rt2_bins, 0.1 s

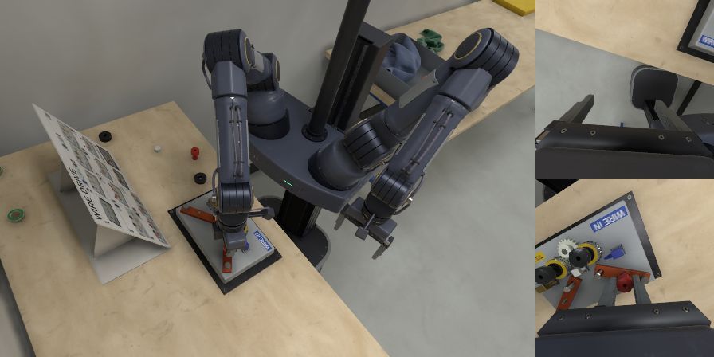R 468 89 933, -1 0 -100, 52 85 0, 27. L 240 331 994, 0 0 -100, 0 -100 0, 110. Base. Camera 834 376 1791, -55 -33 -77, -65 75 15

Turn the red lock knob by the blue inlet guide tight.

0 128 128 128 128 128 86 210 128 128 128 128 128 128 0 128 128 128
